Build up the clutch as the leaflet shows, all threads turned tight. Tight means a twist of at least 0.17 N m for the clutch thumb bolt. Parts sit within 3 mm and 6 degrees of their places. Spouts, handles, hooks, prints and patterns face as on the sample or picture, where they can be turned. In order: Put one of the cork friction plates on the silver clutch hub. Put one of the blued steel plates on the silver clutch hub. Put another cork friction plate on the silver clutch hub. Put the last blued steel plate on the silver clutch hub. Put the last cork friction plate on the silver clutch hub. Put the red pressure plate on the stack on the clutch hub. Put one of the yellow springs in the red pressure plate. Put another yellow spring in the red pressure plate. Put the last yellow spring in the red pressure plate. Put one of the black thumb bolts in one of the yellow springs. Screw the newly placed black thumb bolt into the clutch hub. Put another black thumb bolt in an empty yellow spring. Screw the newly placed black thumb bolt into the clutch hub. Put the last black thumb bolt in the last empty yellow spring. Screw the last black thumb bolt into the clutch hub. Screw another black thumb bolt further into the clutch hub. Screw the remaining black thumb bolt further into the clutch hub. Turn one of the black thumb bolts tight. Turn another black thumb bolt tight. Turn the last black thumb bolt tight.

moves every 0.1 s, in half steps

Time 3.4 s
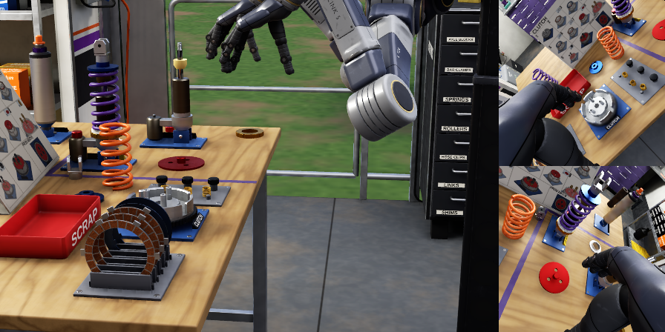C517 R490574735500600500406500535096t515488623i521606624m504606625r487607622l472604602e565577708 L505564641500600500594500465096t515512623i521394624m504394625r487393622l472396602e557573593

R504498502 L504498502
B500502501
B501507502
B502515504
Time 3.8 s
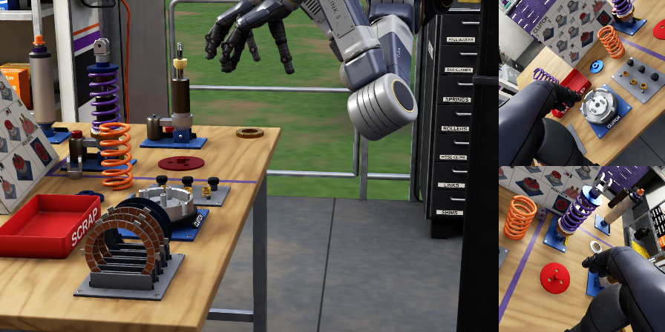C517 R490574733500600500406500535096t515488623i521606624m504606625r487607622l472604602e565577706 L505564639500600500594500465096t515512623i521394624m504394625r487393622l472396602e557573591

B503523506
B504530509
R500500496 B505536511
L501500498 B505542512
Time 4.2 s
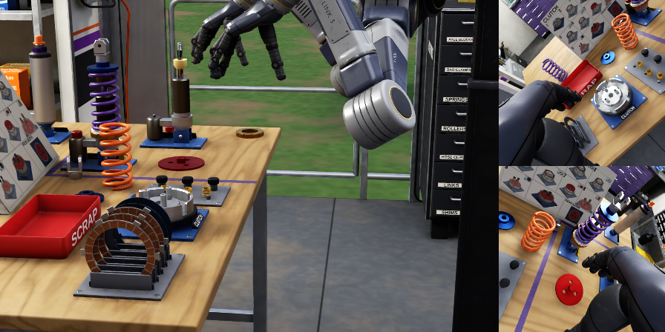C517 R482574717500600500405500532096t515488623i521606624m504606625r487607622l472604602e559577694 L500564623500600500595500468096t515512623i521394624m504394625r487393622l472396602e554573579

B506547513
B506551515
B507555516
B507558517
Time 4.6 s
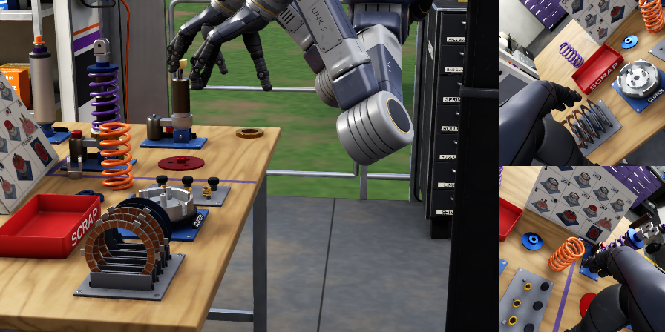C517 R471574690500600500404500527096t515488623i521606624m504606625r487607622l472604602e549577672 L493564597500600500596500472096t515512623i521394624m504394625r487393622l472396602e549573556

B507560518
B507560518
B507560517
B507559517
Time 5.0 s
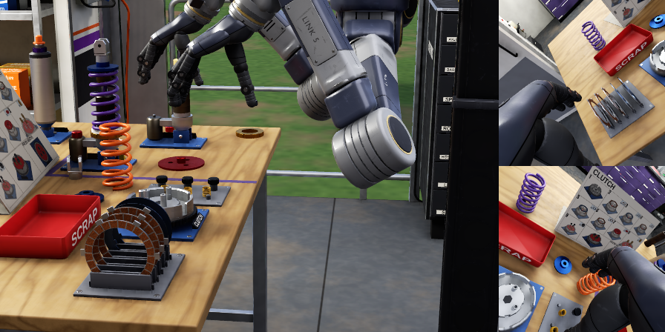C517 R459574658500600500402500522096t515488623i521606624m504606625r487607622l472604602e538577645 L486564567500600500597500478096t515512623i521394624m504394625r487393622l472396602e545573529

B507557517
B507554516
B507551514
B506546513
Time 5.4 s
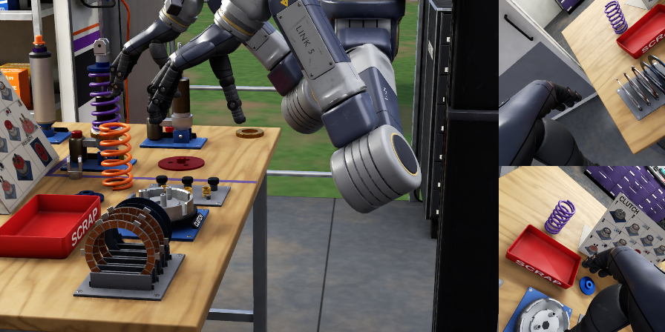C517 R450574630500600500402500518096t515488623i521606624m504606625r487607622l472604602e530577619 L482564540500600501598500482096t515512623i521394624m504394625r487393622l472396602e542573505

B505541512
B504535511
B504528508
B503521506
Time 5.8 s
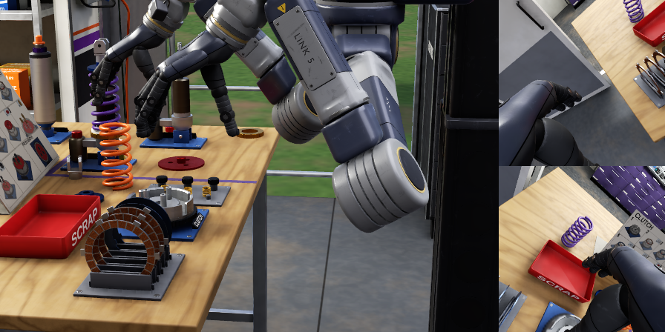C517 R446574612500600500401500515096t515488623i521606624m504606625r487607622l472604602e525577603 L480564523500600501599500485096t515512623i521394624m504394625r487393622l472396602e541573488

B502514504
B501507502
hold
hold
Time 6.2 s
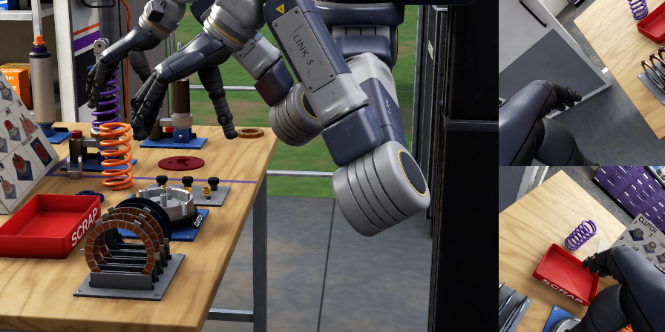C517 R445574609500600500401500514096t515488623i521606624m504606625r487607622l472604602e524577599 L480564520500600500599500486096t515512623i521394624m504394625r487393622l472396602e540573484

hold
hold
hold
hold
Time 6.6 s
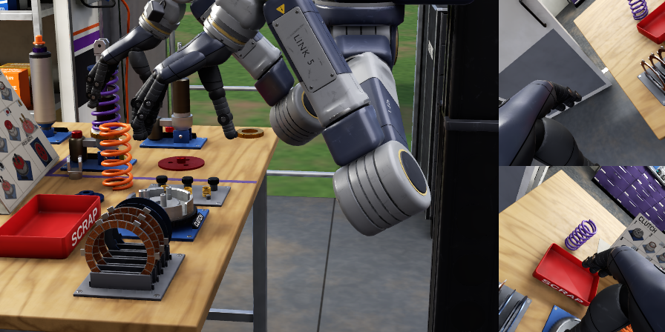C517 R445574609500600500401500514096t515488623i521606624m504606625r487607622l472604602e524577599 L480564520500600501599500486096t515512623i521394624m504394625r487393622l472396602e541573484

hold
hold
hold
Rr500497501
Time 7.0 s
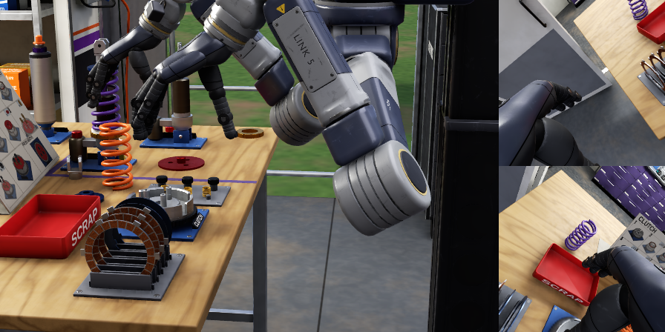C517 R445574609500600500401500514096t515488623i521606624m504606625r487607622l472604602e524577599 L480564520500600500599500486096t515512623i521394624m504394625r487393622l472396602e541573484

Ri501500500m501500500r500476499l501488505
Ri502500500m502500500r501442481l505457504
Rr502439455l507437481
Ri502500500r502461450l505449456
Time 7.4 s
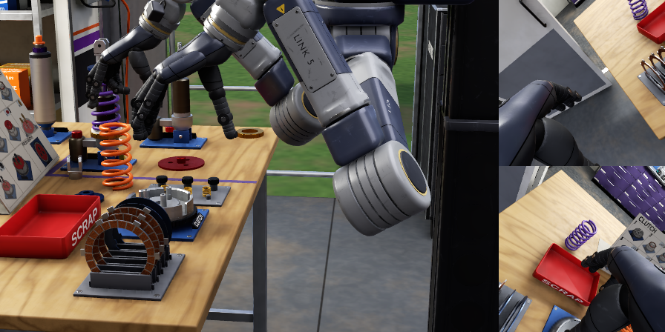C517 R445574609500600500401500514096t515488623i523605624m506606625r489544592l477549598e524577599 L480564520500600500599500486096t515512623i521394624m504394625r487393622l472396602e541573484

Rl503476457
Rr501499488
Rl500501491
Rr501500498l500501497
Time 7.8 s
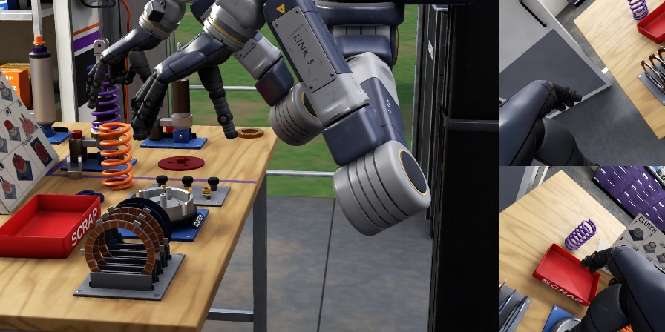C517 R445574609500600500401500514096t515488623i524605624m506606625r490540570l478538561e524577599 L480564520500600500599500486096t515512623i521394624m504394625r487393622l472396602e541573484

R501496503r500500498l500501497
R497488503502498505500r500500496
R492480508503496510500e491504507
R489472511504496512500e484506513
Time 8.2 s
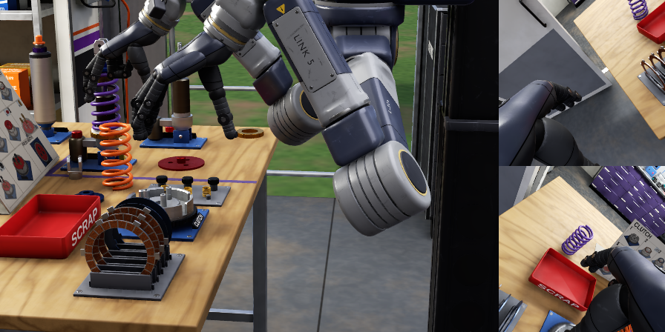C517 R443571610496600502401495512096t515488623i524605624m506606625r490540567l478539560e523577599 L480564520500600500599500486096t515512623i521394624m504394625r487393622l472396602e541573484

R485464511507494516500e481504516
R482454512509492521500e477504519
R482448512510490523500e473506524
R482442512512488524500e470506526
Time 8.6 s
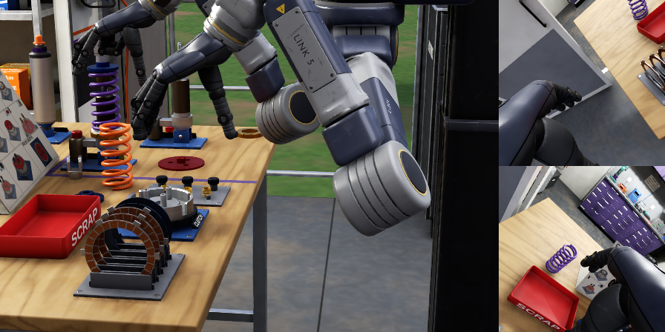C517 R438561612480598508402479505096t515488623i524605624m506606625r490540566l478539560e518579603 L480564520500600500599500486096t515512623i521394624m504394625r487393622l472396602e541573484

R482436512516486528500e468506530
R484432508519484532500e466508536
R488430504522482531500e464508541
R491430501526482532500e464508546
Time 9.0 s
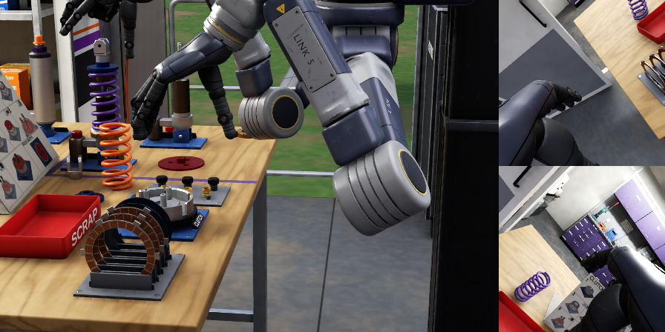C517 R433545614457588519410458488096t515488623i524605624m506606625r490540566l478539560e510580611 L480564520500600500599500486096t515512623i521394624m504394625r487393622l472396602e541573484

R497434497530480532500e467510549
R501440487533478531500e467510554
R506446481537476530500e467508558
R511454474540476529500e469510561
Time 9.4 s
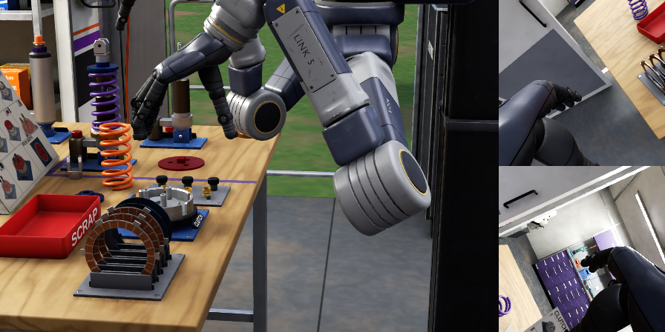C517 R433531611433568531426446460096t515488623i524605624m506606625r490540566l478539560e503582623 L480564520500600500599500486096t515512623i521394624m504394625r487393622l472396602e541573484

R516466467542474528500e472510564
R520478461547470528500e476508570
R525488454550466527500e479508571
R532502448550464525500e483506573
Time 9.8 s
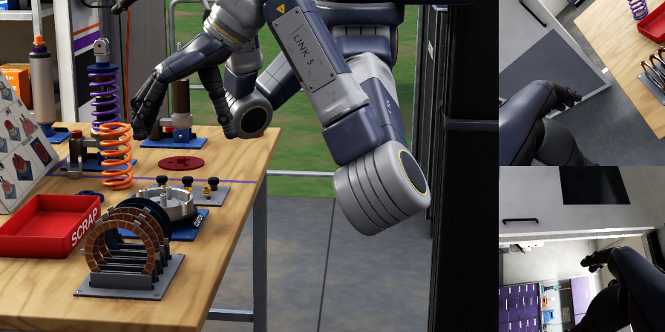C517 R436526601414540533451454426096t515488623i524605624m506606625r490540566l478539560e497584638 L480564520500600500599500486096t515512623i521394624m504394625r487393622l472396602e541573484

R539514442549462522500e484502576
R545522438543458517500e481490579
R548524440529454508500e474470584
R548524451515456495500e469452585
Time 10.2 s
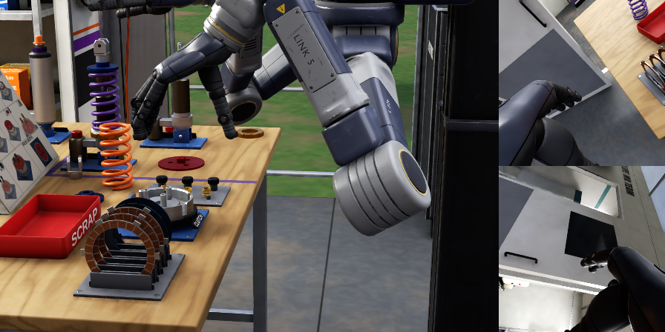C517 R446531587403523512482474405096t515488623i524605624m506606625r490540566l478539560e493581655 L480564520500600500599500486096t515512623i521394624m504394625r487393622l472396602e541573484

R546530463506462485500e470440583
R542542476504468476500e477434581
R539552490506476470500e485434578
R537562504507482466500e494432573
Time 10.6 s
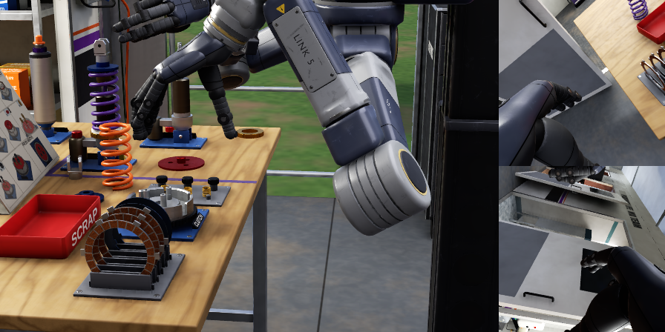C517 R454542581409540493499480402096t515488623i524605624m506606625r490540566l478539560e488568672 L480564520500600500599500486096t515512623i521394624m504394625r487393622l472396602e541573484

R536572517509488463500e501438572
R532574526510494461500e507442568
R531574534512498461500e512444561
R531570541512502461500e515448554
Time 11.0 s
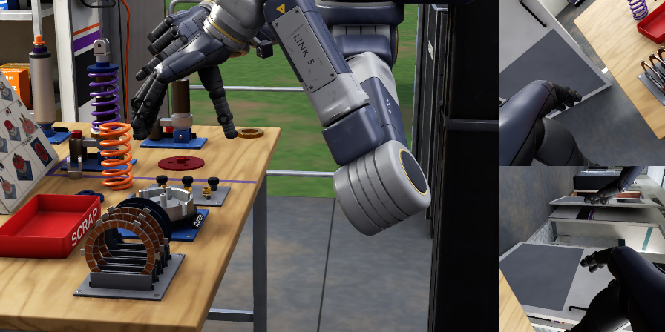C517 R462560588424565494498489401096t515488623i524605624m506606625r490540566l478539560e489555687 L480564520500600500599500486096t515512623i521394624m504394625r487393622l472396602e541573484

R528564542509506463500e516454550
R526556541507508466500e517458542
R524548540508508471500e518462535
R522540537507508477500e515470526
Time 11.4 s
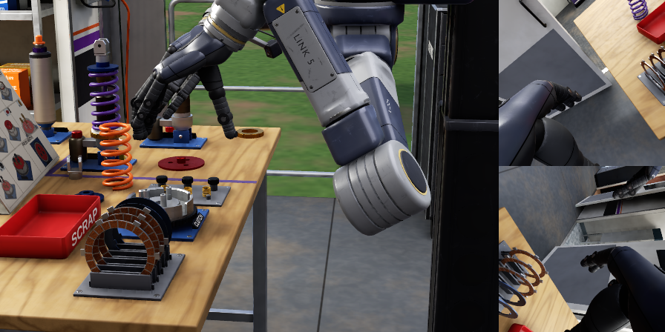C517 R468573597442581503491496401096t515488623i524605624m506606625r490540566l478539560e493545697 L480564520500600500599500486096t515512623i521394624m504394625r487393622l472396602e541573484

R518532531506508481500e512478518
R514520523504506484500e509486515
R509512515502504490500e507486509
R507506509
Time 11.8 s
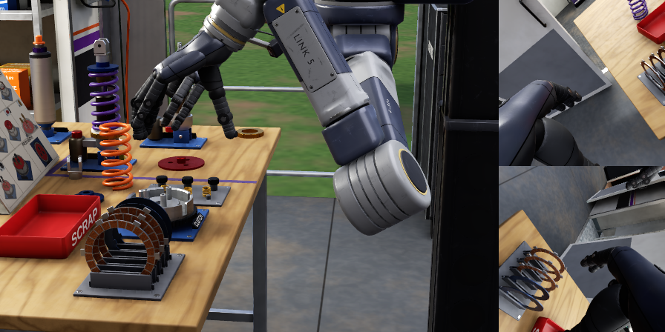C517 R470577601450587507486500401096t515488623i524605624m506606625r490540566l478539560e496541700 L480564520500600500599500486096t515512623i521394624m504394625r487393622l472396602e541573484

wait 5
R504498502
hold
hold
hold
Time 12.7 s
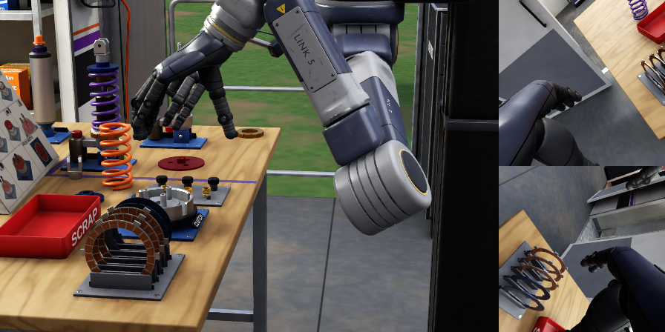C517 R471577601450586507486500401096t515488623i524605624m506606625r490540566l478539560e496541701 L480564520500600500599500486096t515512623i521394624m504394625r487393622l472396602e541574485

R503500499t500508501i500489501m500492500
R500502496t500512501i500485501m500488500
R497506490500502500500t500512501i500487500m500488500
R497508486t500512500i500489500m500488500
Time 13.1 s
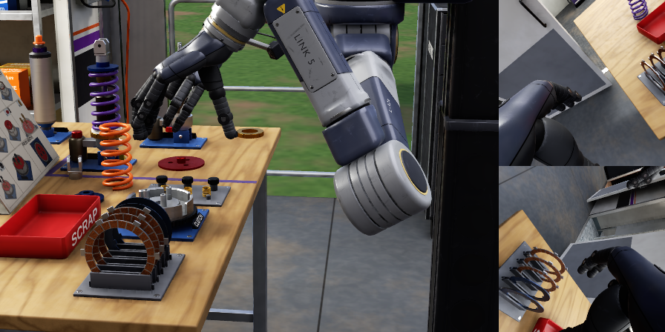C517 R470578599450587507486500401077t515500624i524590625m506594625r490540566l478539560e495541699 L480564520500600500599500486096t515512623i521394624m504394625r487393622l472396602e541574485

R496510483t500513500i500488500m500488500
R497512481t500513500i500487500m500488500
R496512479t500512500i500488500m500488500
R496512479t500511500i500488500m500488500
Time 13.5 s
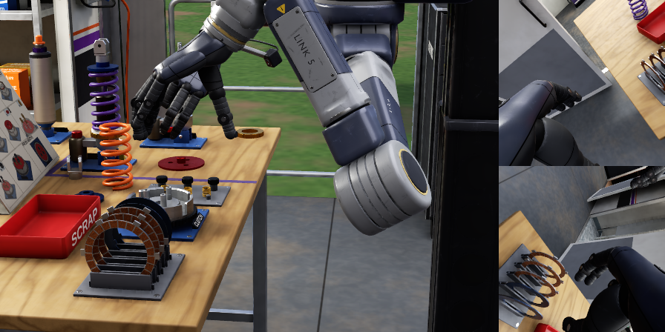C517 R468581595450587508486500401047t515515624i524575625m506579625r490540566l478539560e492543695 L480564520500600500599500486096t515512623i521394624m504394625r487393622l472396602e541573485

R496512479t500510500i500488500m500488500
R494510478t500509500i500488500m501488500
R494512478t500509500i500494500m501488500
R495512481t500510500i500495500m500495500
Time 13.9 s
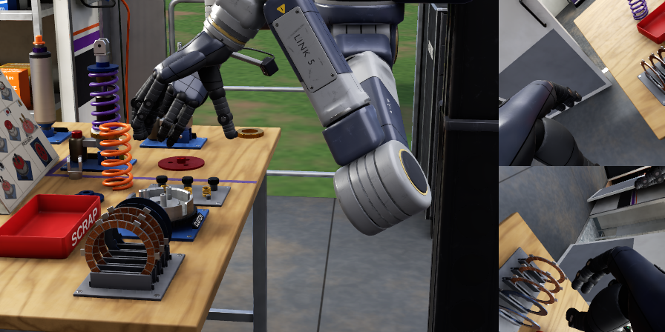C517 R467584589450587508486500401023t515526624i524563626m507564626r490540566l478539560e489545690 L480564520500600500599500486096t515512623i521394624m504394625r487393622l472396602e541573485

R495512481t500504500i500498500m500495500
R496512479t500504500e490500483
R496512479t500502499i500498499m500497499
R493510480t501509498i499495499m500495498r500501498l501500498
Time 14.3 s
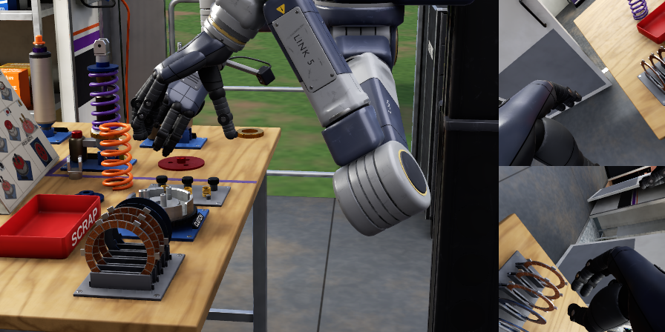C517 R465587585450587508486500401014t515531624i524560625m506561625r490540566l478539560e487545685 L480564520500600500599500486096t515512623i521394624m504394625r487393622l472396602e541574484

R496512479t500502500i500501500m499500500r500501500l501500500
R496512479i500502501m500501501
R496512479r500500501l500500501
R493512480i500501500
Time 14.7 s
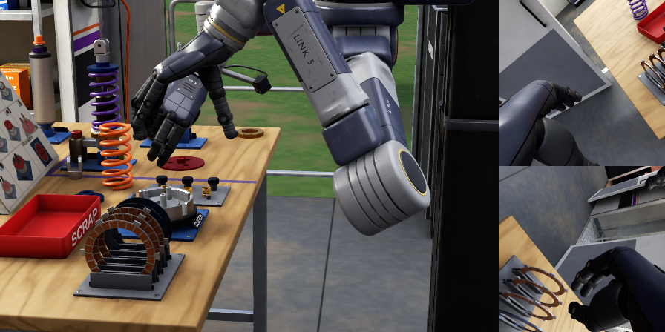C517 R463590579451587507486500401013t515533624i524562626m506561626r490540566l479539559e485547680 L480564520500600500599500486096t515512623i521394624m504394625r487393622l472396602e541573484

R493512480
R495512481
R496512479
R496512479
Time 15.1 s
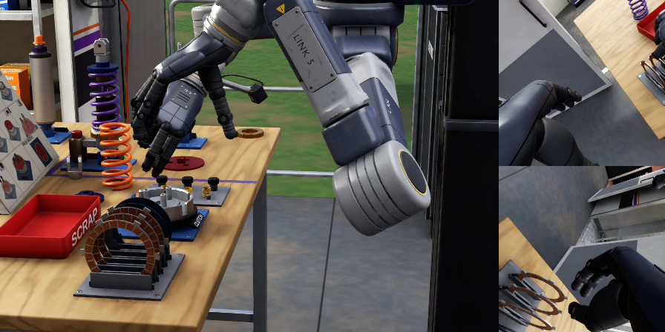C517 R462593574451587508485500401013t515533624i524561625m506561626r490540566l479539559e484549675 L480564520500600500599500486096t515512623i521394624m504394625r487393622l472396602e541573484

R494514478
R494520478
R494530478e498514480
R494540478e498516478
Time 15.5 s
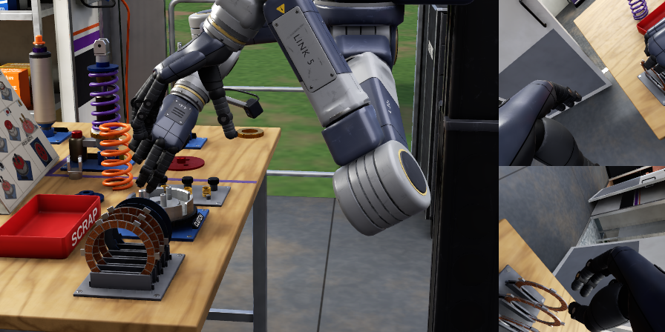C517 R460599569451587508485500401013t515533624i524562625m506561626r490540566l479539559e483552670 L480564520500600500599500486096t515512623i521394624m504394625r487393622l472396602e541573484

R496544479
R497540481
R498530488
R500518494
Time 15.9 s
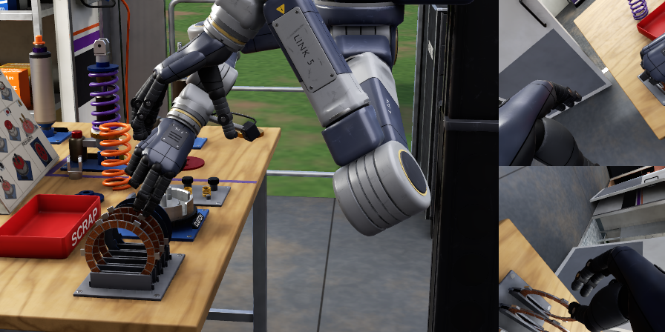C517 R459607565451587508485500401013t515533624i524562625m506561626r490540566l479539559e483556666 L480564520500600500599500486096t515512623i521394624m504394625r487393622l472396602e541573484

R501508498
hold
hold
hold
R501502503
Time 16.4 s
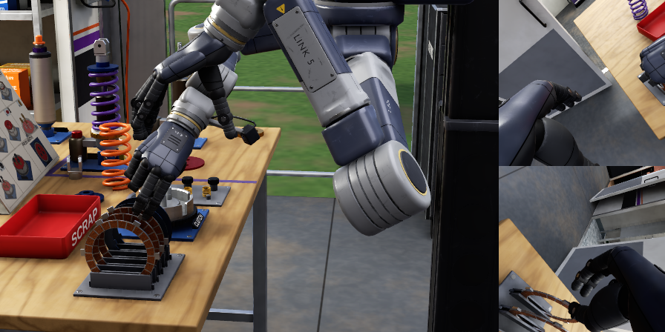C517 R458607565451587507486500401013t515533624i524562625m506561626r490540566l479539559e483557665 L480564520500600500599500486096t515512623i521394624m504394625r487393622l472396602e541573484

R497506503
R492514503
R490522504
R488526504
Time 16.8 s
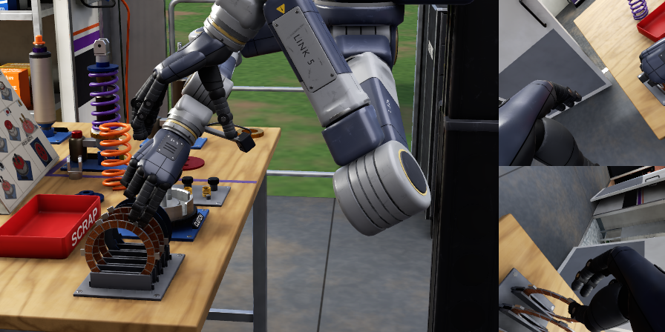C517 R456612565451587508485500401013t515533624i524562625m506561626r490540566l479539559e484559666 L480564520500600500599500486096t515512623i521394624m504394625r487393622l472396602e541573484

R488526504
R488522504e502506501
R491518505e500500500
R495512502e502506501
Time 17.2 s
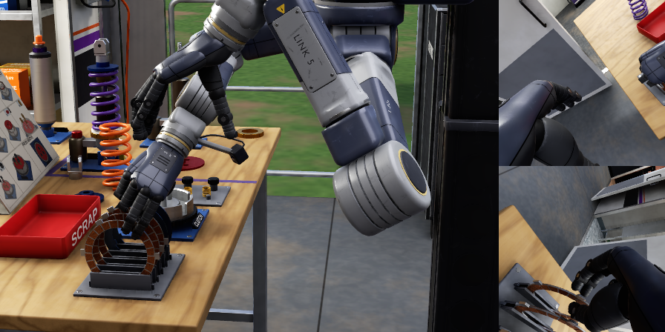C517 R453616566451587508485500401013t515533624i524562625m506561626r490540566l479539559e484560666 L480564520500600500599500486096t515512623i521394624m504394625r487393622l472396602e541573484

R497506501e502506501
hold
hold
Rt500504500i500496500m500495500
Rt500505500i500495500m500494500
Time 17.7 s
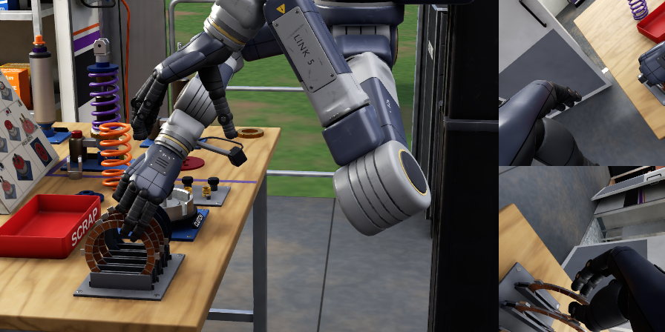C517 R453617566451587507485500401010t515534624i524560625m506559626r490540566l479539559e485561666 L480564520500600500599500486096t515512623i521394624m504394625r487393622l472396602e541573484

Rt500505500i500495500m500494500
R501500503t500505500i500495500m500494500
Rt500504500i500495500m500495500
Rt500501500i500495500m500498499
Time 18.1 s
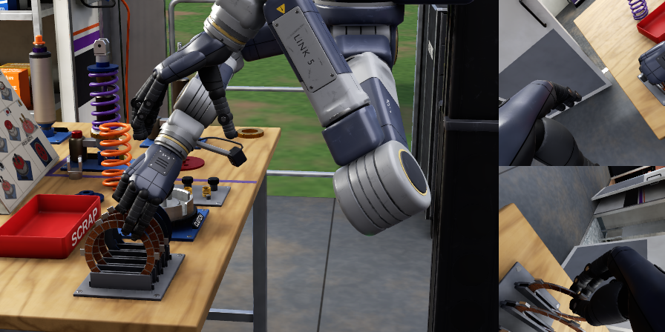C517 R453617566450587507485500401001t515538625i524554626m507553626r490540566l479539559e485561666 L480564520500600500599500486096t515512623i521394624m504394625r487393622l472396602e541573484

Rt500505498i499498499m500497498
Rt501514494i498495497m499493496r500500497l500500498
Rt502522491i498492496m499490495
Rt503523490i498491496m499489494r500500497l501500497
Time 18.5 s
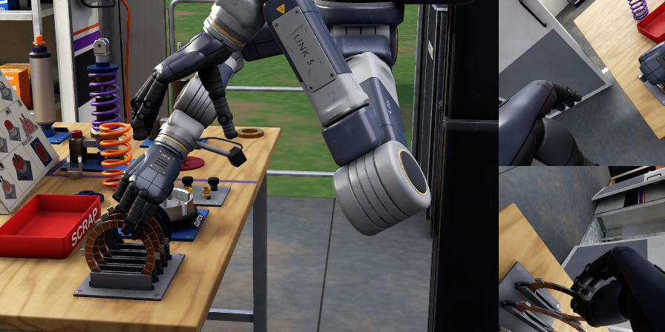C517 R453617566451587507485500401000t515540624i523553625m507553625r490540564l479539558e485561666 L480564520500600500599500486096t515512623i521394624m504394625r487393622l472396602e541573484

R504496502t503521491r500500497
R504492502l501501497
R502484501r500500497
R502470501m497489494r500500497l500500498
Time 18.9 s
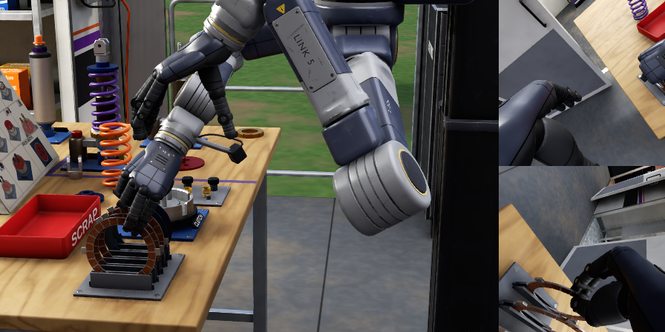C517 R453615566450587507486500401000t515540624i523553625m508553625r491540561l479540555e484561666 L480564520500600500599500486096t515512623i521394624m504394625r487393622l472396602e541573484

R506458500l500500498
R511440500r500500497l500500498e491464501
R515424500e490456503
R523412501e491452501
